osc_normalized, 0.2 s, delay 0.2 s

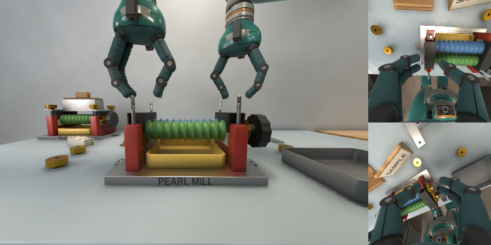R 489 -121 149, 0 -1 -100, -45 -89 1, 36, tips 0 -26 145, 12 27 146, -12 27 146. L 423 81 145, 0 -1 -100, 0 -100 1, 37, tips 0 28 146, 12 -26 146, -12 -26 147. Base. Head 1 6. Camera 187 1 106, 99 1 -10, 1 -100 0

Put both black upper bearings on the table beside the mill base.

[-0.105, 0.071, -0.027, -0.006, 0.005, 0.204, 0.43, 0.000, 0.009, 0.000, 0.000, -0.008, -0.001, 0.000, -0.008, 0.001, 0.000, 0.000, 0.000, 0.000, 0.000, 0.000, 0.41, 0.000, 0.000, 0.000, 0.000, 0.000, 0.000, 0.000, 0.000, 0.000, 0.000, 0.000, 0.000, 0.000, 0.000]
